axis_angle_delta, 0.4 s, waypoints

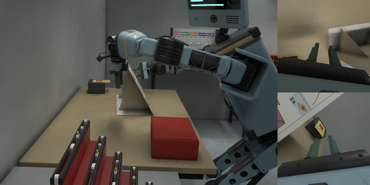R 679 -393 135, 96 21 -18, 24 -28 93, 30. L 605 171 184, -1 -26 -97, -5 -97 26, 29. Base. Camera 270 1497 484, 17 -96 -24, -98 -19 4

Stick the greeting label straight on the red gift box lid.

right position: 7.8 0.5 -1.9; rotation: -0.92 -0.02 0.39 20.7
left position: 0.0 0.0 0.0; rotation: -0.98 0.13 0.17 0.1
base: 0.0 0.0 0.0
